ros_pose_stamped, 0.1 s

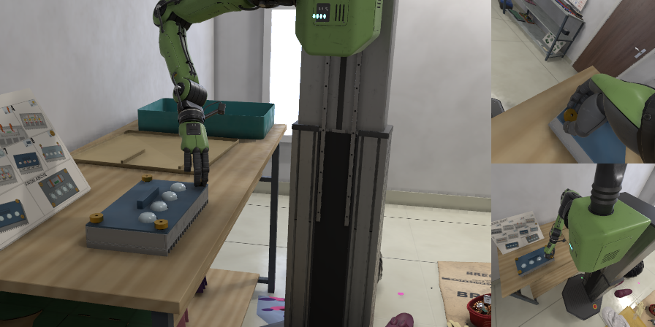R 226 -276 68, 5 2 -100, 86 51 6, 26, tips 15 27 124, 24 67 125, 6 67 125, -10 40 66. Base. Camera 1295 256 461, -89 -35 -28, -36 93 2
pose: {position: {x: 0.2262, y: -0.2764, z: 0.0675}, orientation: {x: 0.494, y: 0.869, z: 0.023, w: 0.018}}
gripper: {position: 0.0258}
thumb: {thumb_x: 0.0154, thumb_y: 0.0266, thumb_z: 0.1243}
index: {index_x: 0.0237, index_y: 0.0675, index_z: 0.1252}
middle: {middle_x: 0.0063, middle_y: 0.0673, middle_z: 0.1250}
ring: {ring_x: -0.0098, ring_y: 0.0400, ring_z: 0.0660}
base: {forward: 0.0000, left: 0.0000, turn_left: 0.000}

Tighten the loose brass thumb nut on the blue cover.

pose: {position: {x: 0.2264, y: -0.2764, z: 0.0674}, orientation: {x: 0.494, y: 0.869, z: 0.023, w: 0.018}}
gripper: {position: 0.0189}
thumb: {thumb_x: 0.0154, thumb_y: 0.0305, thumb_z: 0.1243}
index: {index_x: 0.0237, index_y: 0.0635, index_z: 0.1252}
middle: {middle_x: 0.0063, middle_y: 0.0634, middle_z: 0.1250}
ring: {ring_x: -0.0099, ring_y: 0.0403, ring_z: 0.0656}
